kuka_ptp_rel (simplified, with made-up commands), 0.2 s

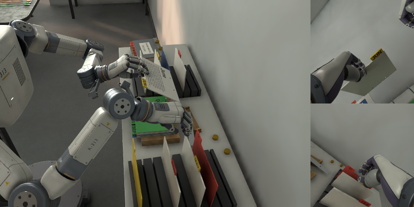R joints 61 33 -37 97 36 -72 25, 699 -176 233, 39 6 -92, 89 23 39, 9, tips 15 35 124, 21 59 125, 4 59 126, -12 60 121, -28 62 109. L joints 52 36 -71 127 -42 -82 68, 577 103 241, 92 15 -35, -37 12 -92, 0, tips 16 -41 124, 21 -54 126, 4 -52 125, -13 -51 121, -27 -50 108. Torso joints 571. Base. Camera 644 -739 818, -2 76 -65, 100 3 0

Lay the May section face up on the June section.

R: PTP_REL {A1 5.40, A2 -2.21, A3 -0.64, A4 -13.78, A5 5.90, A6 -2.07, A7 -7.42}
R: GRIP(9.5)
L: PTP_REL {A1 -4.97, A2 -2.66, A3 -5.48, A4 -4.90, A5 -16.06, A6 0.27, A7 5.60}
